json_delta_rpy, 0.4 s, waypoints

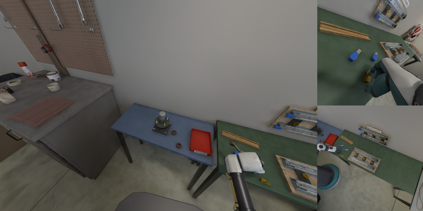R 408 -419 22, 0 0 -100, 46 -89 0, 16, tips 15 25 124, 15 68 125, 6 44 74, -10 40 66, -21 39 60. Base. Camera 74 13 698, 75 16 -64, 20 -98 0

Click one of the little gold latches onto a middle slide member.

{"arm": {"position": {"x": 0.1, "y": 0.1, "z": 0.2}, "grip": 0.08, "thumb": {"thumb_x": 0.0, "thumb_y": 6.1, "thumb_z": 0.0}, "index": {"index_x": 0.0, "index_y": -7.4, "index_z": 0.1}, "middle": {"middle_x": -0.2, "middle_y": 0.4, "middle_z": -0.1}, "ring": {"ring_x": 0.0, "ring_y": 0.0, "ring_z": -0.2}, "little": {"little_x": 0.2, "little_y": 0.0, "little_z": 0.0}}, "base": {"forward": 0.0, "left": -0.1, "turn_left": 0.0}}
